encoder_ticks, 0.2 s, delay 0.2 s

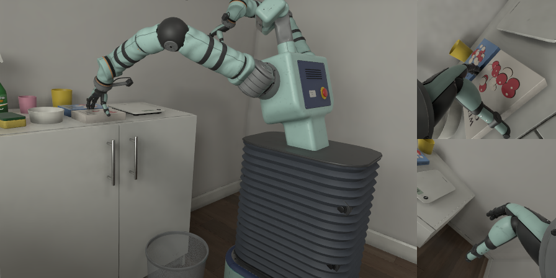R joints 160 45 -91 99 -107 101 -125, 467 36 1093, 0 0 -100, 100 0 0, 81, tips 13 -10 103, 18 89 104, 3 90 105. L joints -34 121 26 81 136 -32 -1, 575 534 822, 0 0 -100, -100 0 0, 81, tips 12 26 93, 18 -106 93, 3 -106 95. Torso joints 101. Camera -470 1090 1039, 64 -73 -25, -73 -68 7
3865,2560,1015,3176,829,3201,621,81,13,-10,103,18,89,104,3,90,105,1666,3429,2341,2973,3594,1680,2038,81,12,26,93,18,-106,93,3,-106,95,101

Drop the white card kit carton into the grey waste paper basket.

3865,2560,1015,3176,829,3201,621,81,13,-10,103,18,89,104,3,90,105,1678,3425,2336,2980,3582,1676,2050,81,13,24,95,18,-102,96,3,-102,98,101
